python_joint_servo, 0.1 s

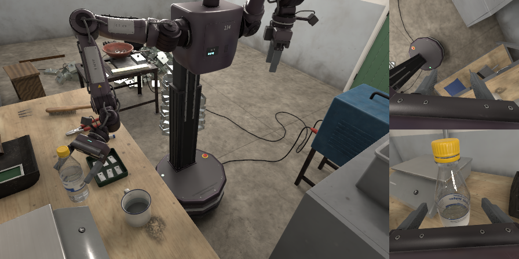R joints 62 114 -111 110 23 -48 107, 335 -714 110, 50 -80 -34, -85 -53 0, 110. L joints 157 -10 -135 76 -42 76 -125, 471 -60 394, 0 -1 -100, 77 -64 0, 66. Torso joints 786. Camera 951 -723 718, -62 47 -63, 57 82 6
right.servo_j([1.076, 1.989, -1.941, 1.922, 0.393, -0.839, 1.871])
right.gripper.move(0.110)
left.servo_j([2.736, -0.183, -2.354, 1.329, -0.728, 1.333, -2.188])
left.gripper.move(0.066)
torso.move(0.786)

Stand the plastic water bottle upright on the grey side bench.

right.servo_j([1.033, 2.045, -1.947, 2.035, 0.482, -0.880, 1.808])
left.servo_j([2.736, -0.182, -2.354, 1.330, -0.728, 1.332, -2.188])
